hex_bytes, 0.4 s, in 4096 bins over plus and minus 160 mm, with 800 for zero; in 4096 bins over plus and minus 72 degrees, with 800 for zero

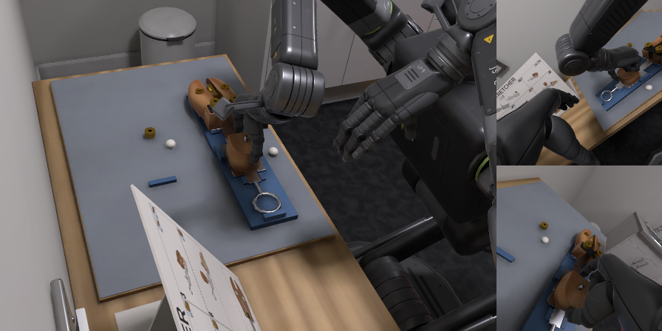R 56 646 712, 1 100 1, -37 0 93, 35, tips 14 12 124, 15 80 125, 7 45 63, -10 43 56, -22 42 51. L 238 509 596, 0 100 0, 95 0 30, 96, tips 15 12 123, 21 -106 124, 4 -106 125, -13 -107 122, -28 -104 102. Camera 718, 6 70 71, 100 -9 0

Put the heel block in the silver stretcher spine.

80C80B817800800800C9E800800800800800800800800800800800800800800800801800800800800800000800800800800800800800800800800800800800800800
